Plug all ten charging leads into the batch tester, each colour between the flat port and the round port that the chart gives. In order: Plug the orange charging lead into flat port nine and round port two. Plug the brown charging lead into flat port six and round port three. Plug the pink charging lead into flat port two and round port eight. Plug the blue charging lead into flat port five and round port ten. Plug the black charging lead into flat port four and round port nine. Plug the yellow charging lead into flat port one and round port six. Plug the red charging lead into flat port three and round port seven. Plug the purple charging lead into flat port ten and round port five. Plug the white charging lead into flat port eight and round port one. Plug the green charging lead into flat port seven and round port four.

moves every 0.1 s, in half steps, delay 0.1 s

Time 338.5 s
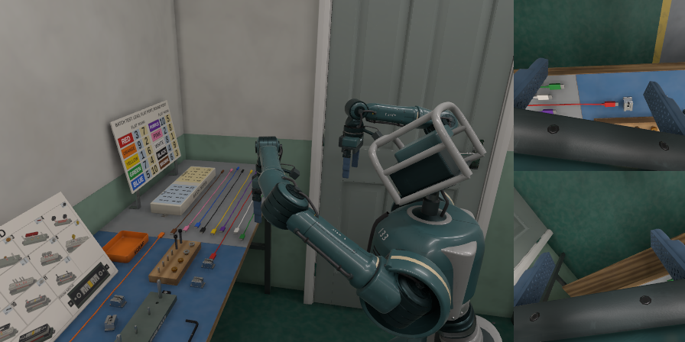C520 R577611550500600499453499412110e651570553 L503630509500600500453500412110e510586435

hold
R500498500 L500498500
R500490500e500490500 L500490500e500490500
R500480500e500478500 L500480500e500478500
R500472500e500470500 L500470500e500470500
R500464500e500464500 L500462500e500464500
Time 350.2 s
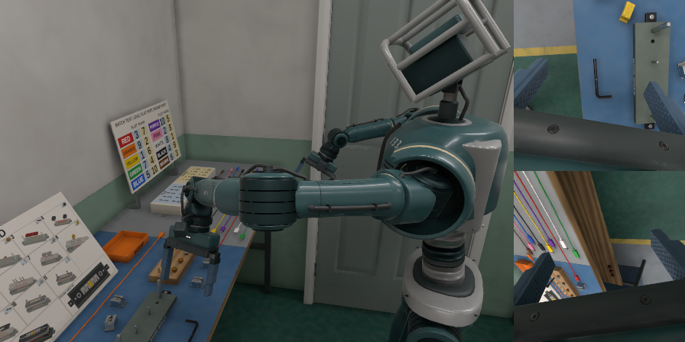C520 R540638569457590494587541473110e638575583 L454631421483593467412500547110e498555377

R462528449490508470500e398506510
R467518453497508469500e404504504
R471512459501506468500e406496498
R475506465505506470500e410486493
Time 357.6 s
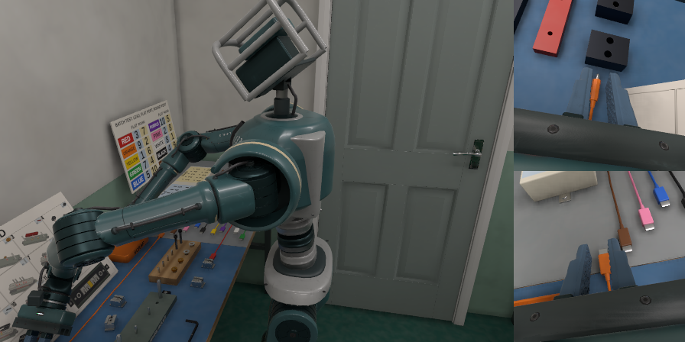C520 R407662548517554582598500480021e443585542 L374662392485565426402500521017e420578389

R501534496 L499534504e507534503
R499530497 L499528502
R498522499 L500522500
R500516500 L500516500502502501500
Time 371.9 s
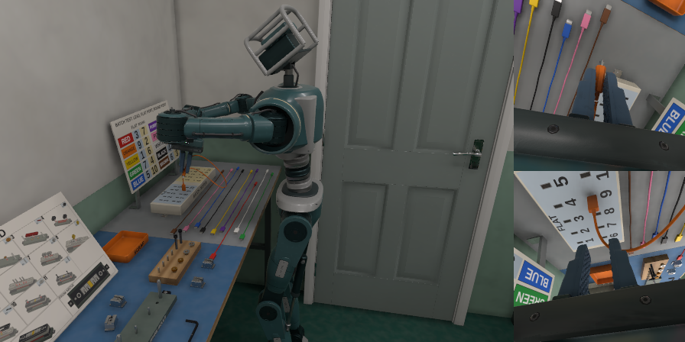C520 R418633632490588454598500479023e482579705 L427620578483598487402483503010e434560511

R532464568529500492500 L476494630529484509500e483508582
R536476578531500491500 L478496629529484507500e489510579
R538486583531498493509 L476498628529484507500
R540492586531498493500 L476500628529484507500
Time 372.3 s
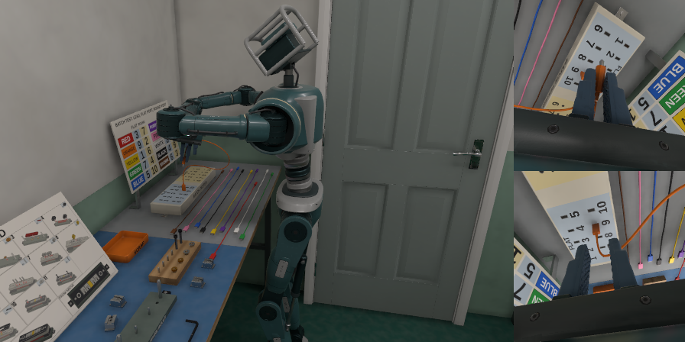C520 R424625646494596474598500479023e486570710 L422619606478597504403478487010e430561529

R541498589529500492519 L476502630532482506500
R542500587526500493500 L476506630535482505500
R542502587526500493500e539484521 L474510627537482504500e512530575
R540504586528500494500e536484518 L476516624540480503500e515534566
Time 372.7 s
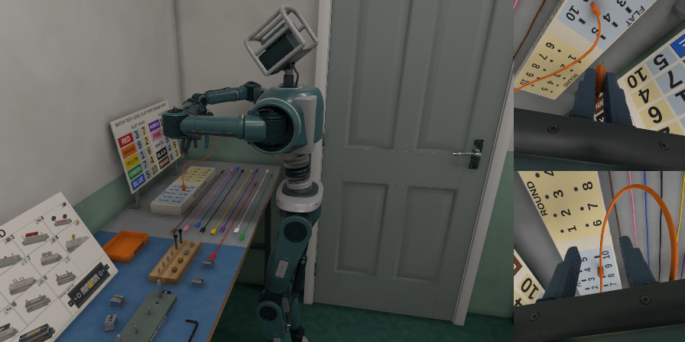C520 R434624668499600498598500480046e496565716 L416620639471592526408481467010e431568552

R540508586528500494500e537492516 L476526617543480499500e518546558
R540512586528500494500e535498516 L478544601541482499500e519554546
R538514585528500494500e532498512 L482560581537484499500
R535516576526500493500 L486574553528488500500
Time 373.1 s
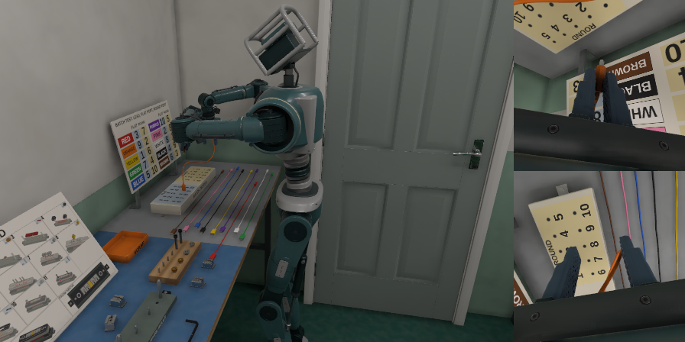C520 R441626686503599516598501480046e502564719 L412625661467583545413492451010e434576561

R532518566522500493500 L491586529519494501500
R526520555517500496500 L494586510
R520520542514500497500 L497576501502498501500
R513516528 L498556499
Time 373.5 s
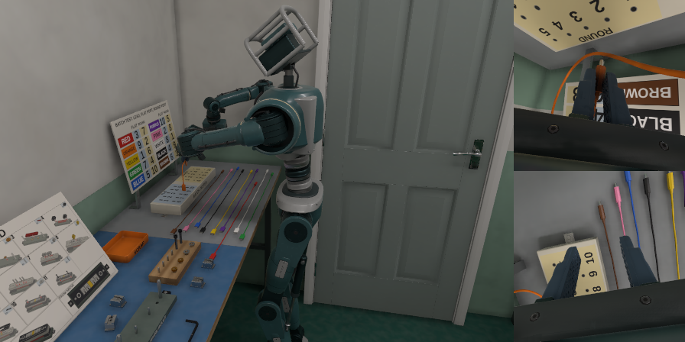C520 R448629701507594533598500480046e509565722 L410643669464576555416500446010e439589565

R506510517503500499500 L499538497500500500500e507512503
R503506508503500499500 L499518497
hold
hold
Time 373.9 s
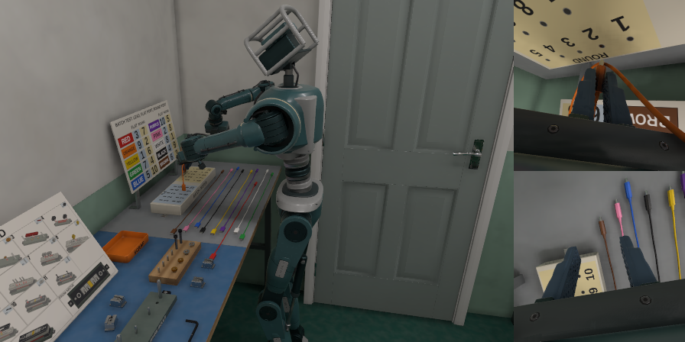C520 R450632705508593537598500480046e510566722 L410652669464575555416500445010e441593566

R500500500
hold
hold
L499508504
L500516506
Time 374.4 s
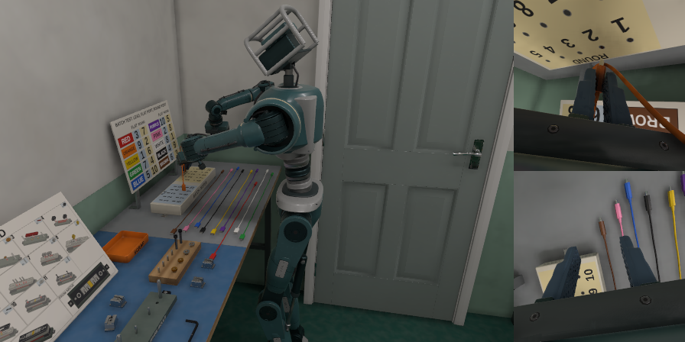C520 R450632705508593537598500480046e510566722 L410652669464576555416500445010e441593566

L502518505
L499516504
L499516502
L502514501
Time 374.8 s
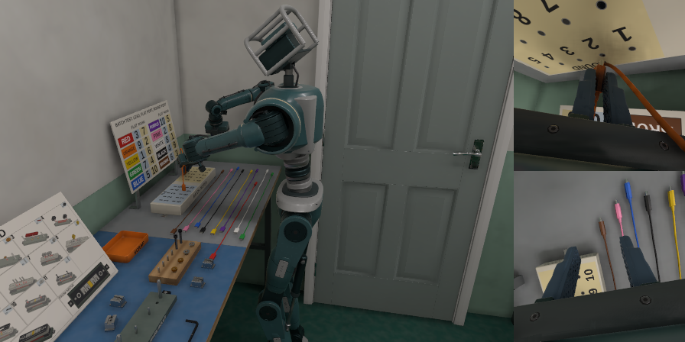C520 R450632705508593537598500480046e510566722 L410655670464576555416500445010e442595568

L500516500
L500520500
L501530498
L501540496
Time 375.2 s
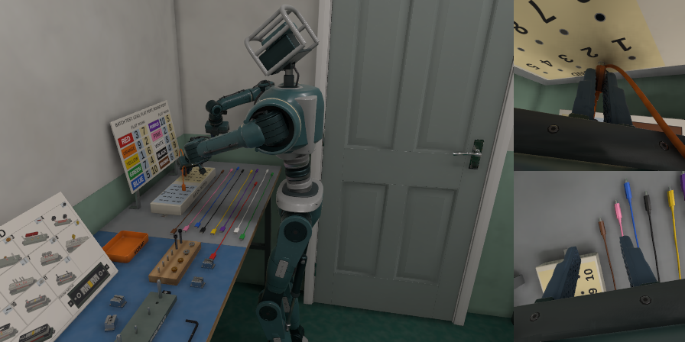C520 R450632705507593537598500480046e510566722 L410658670464575555416500445010e443597569

L501538496
hold
L501518498
L498504499
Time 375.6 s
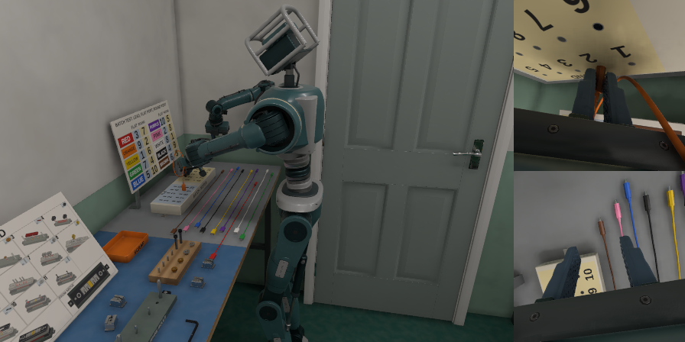C520 R450632705507593537598500480046e510566722 L410659670463573557416500445010e444598568

L500502500
hold
hold
hold
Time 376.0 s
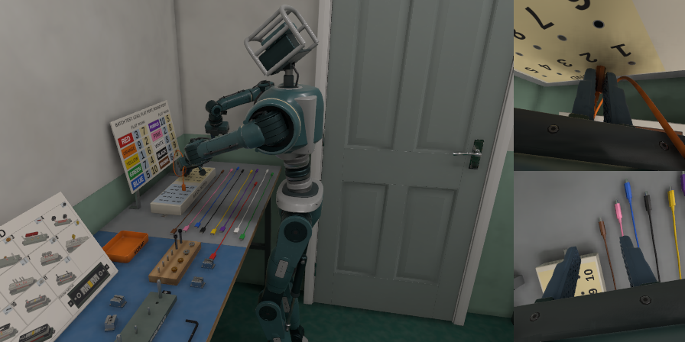C520 R450632705508593537598500480046e510566722 L410659670464575555416500445010e444598569

L500502500500500500510
L500502500500500500509
hold
hold
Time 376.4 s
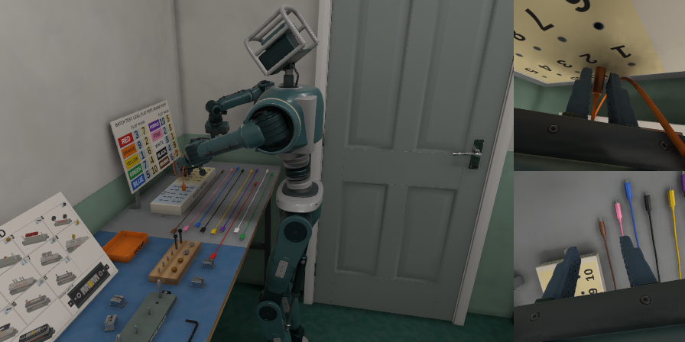C520 R450632705508593537598500480046e510566722 L410659670464575555416500445019e444598569

L498496499
R502502501 L498484499
R501504503503500499500 L501468498
R501506503504500500500 L503444499e482468491
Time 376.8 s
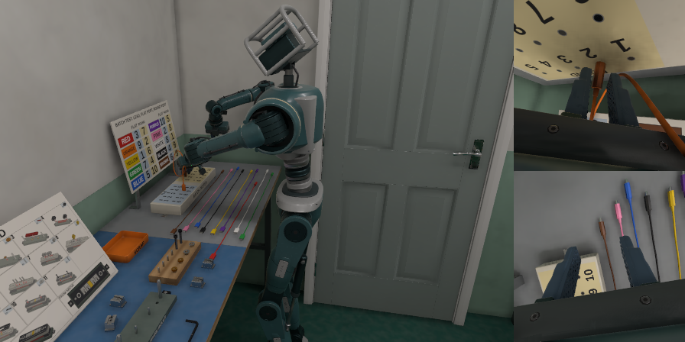C520 R450632706508592538598500480046e510566722 L410656670464575555416500445019e442596568

R501510503504500500500 L499422497497500501500e478452491
R500512504507500498500 L499410487489502502500e476442495
R500514504510500497500 L501408475479504505500e478434496
R500518504510500497500 L503424454466506506500
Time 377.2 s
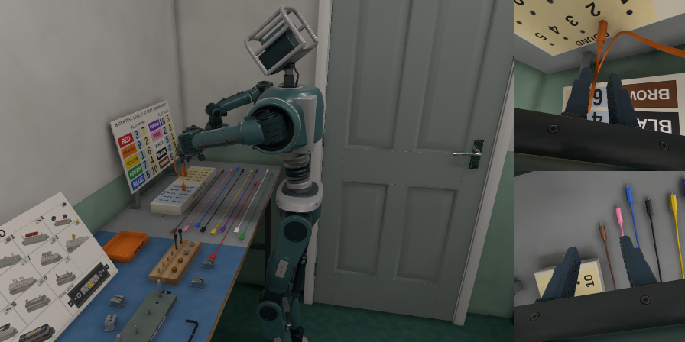C520 R450634706508591542598500480046e509566722 L410639668463578551416496446019e439588566

R502520507509500499500 L502444428452510507500
R502524507511500498500 L503468405440512507500
R500526506512500496500 L503488386433514506500
R502530507512500496500 L503500370434514504500e489454479
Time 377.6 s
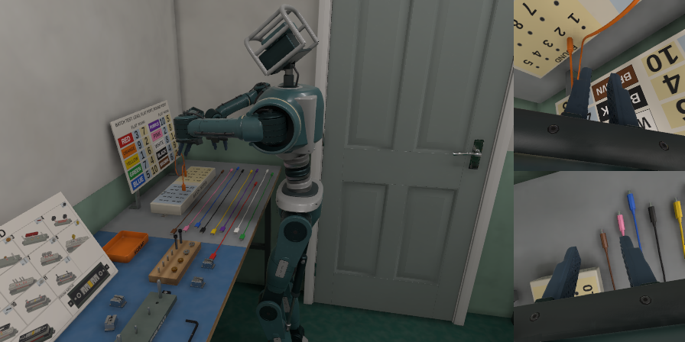C520 R450639708510587549598500480046e506568721 L411628651462590521413473459019e435573565

R502532507513500499500 L504506362435514501503
R501534509513500499500 L507512361438514495500
R501536509514500497500 L507518361441512492523
R502536507512500496500 L504522362444512489500e490488460
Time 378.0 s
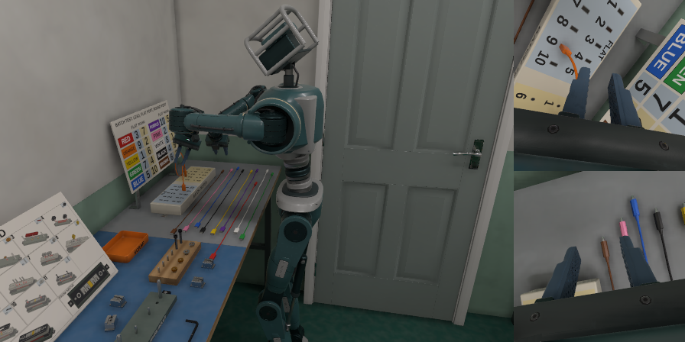C520 R451648710512580558598500480046e500572718 L413630617464591478409461488031e432566556

R502534505510500497500 L506526363445510487500
R500530504509500499500 L509532366444510483500e494498472
R500528504507500498500 L508538368445508481500e496492481
R501526503505500498500 L506544374446508479500e497508486
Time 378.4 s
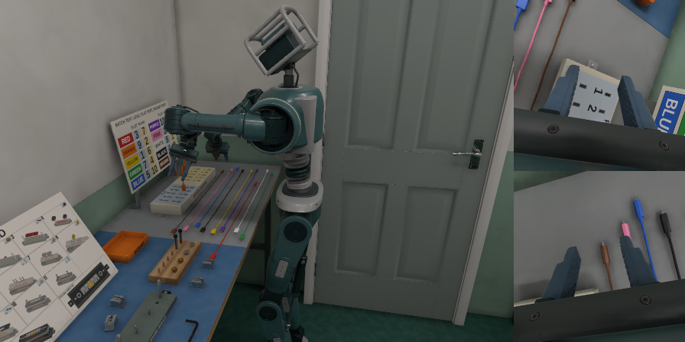C520 R451654711513576563598500480046e497575716 L415635591470581450405470508045e431564550

R501524503504500500500 L508550379445506475500e495530490
R499518502504500500500 L508562391454504476500e498546493
R501516503504500500500 L506570406462502481500e501554492
R500514500 L505568427473502487500e503550499
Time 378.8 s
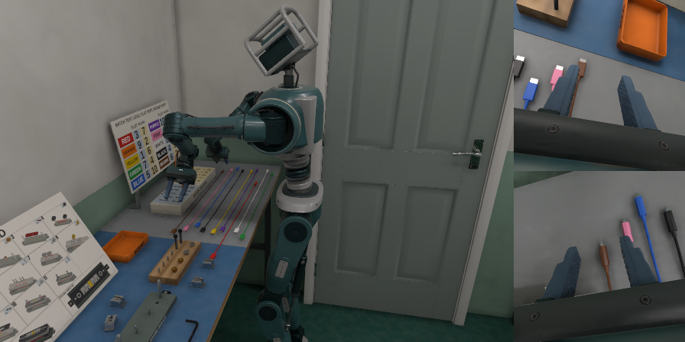C520 R451659711514574566598500480046e495578715 L417648566480562424402492519045e430569547

R500512500 L502562449484502492500
R501508503 L502548473493500495500
R499504502 L501530487
L501516496
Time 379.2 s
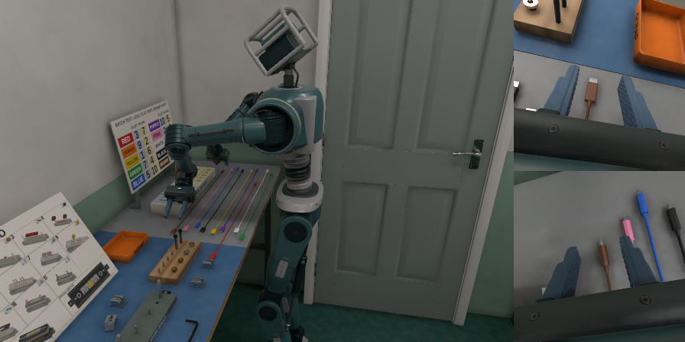C520 R451661711514573567598500480046e494579714 L417659556483554418402500520045e431579546

hold
hold
hold
R500500500501500498471 L500500500500500500476
hold
